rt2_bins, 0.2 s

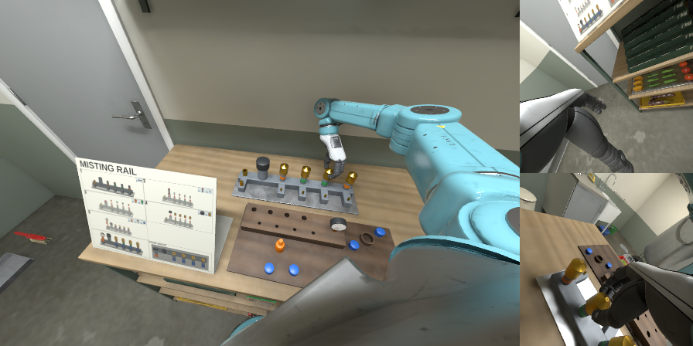R 388 -498 974, 0 0 -100, -94 33 0, 30, tips 15 24 125, 24 69 125, 6 69 126. L 150 400 754, 0 0 -100, -100 0 0, 96, tips 15 12 123, 21 -106 124, 4 -106 125. Base. Head -30 46. Camera 117 -40 1432, 61 -35 -71, -50 -87 0

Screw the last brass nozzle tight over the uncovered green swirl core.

0 128 128 128 128 128 126 217 128 125 128 128 127 128 128 130 128 128 128 128 128 128 128 0 128 128 128 128 128 128 128 128 128 128 128 128 128 128
